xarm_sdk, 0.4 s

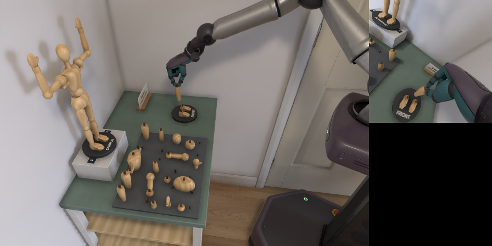R 727 54 178, 1 0 -100, 92 39 1, 0, tips 15 37 124, 16 55 126, 7 44 67, -10 42 59, -22 41 54. Camera 218 763 745, 41 -62 -67, -84 -55 -1
arm.set_servo_cartesian([726.6, 54.0, 177.6, 179.6, 0.1, 112.9])
arm.set_gripper_position(0)
arm.move_thumb(15.1, 37.5, 124.2)
arm.move_index(16.4, 54.8, 126.1)
arm.move_middle(6.6, 43.7, 66.8)
arm.move_ring(-9.8, 41.8, 58.8)
arm.move_little(-21.7, 40.6, 53.7)

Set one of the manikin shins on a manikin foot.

arm.set_servo_cartesian([726.5, 15.6, 151.0, 179.4, 0.6, 112.7])
arm.move_thumb(15.8, 42.7, 122.9)
arm.move_index(17.3, 49.0, 124.5)
arm.move_middle(6.6, 43.7, 66.7)
arm.move_ring(-9.9, 42.0, 58.4)
arm.move_little(-21.5, 40.7, 53.6)
